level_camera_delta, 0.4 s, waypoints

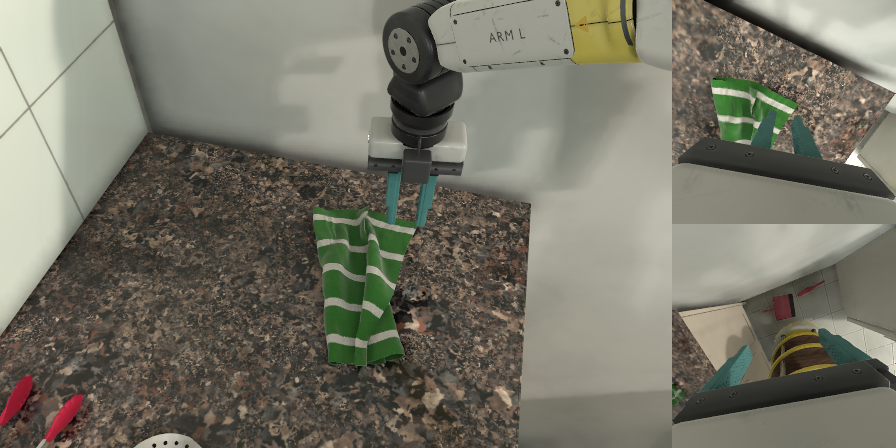R 574 414 352, 0 100 0, 93 0 -37, 110. L 99 578 518, 0 100 0, 100 -1 -9, 28. Camera 1537, 1 76 65, 100 -1 0

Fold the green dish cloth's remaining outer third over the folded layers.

R500500500500500500500 L494535504500497502500
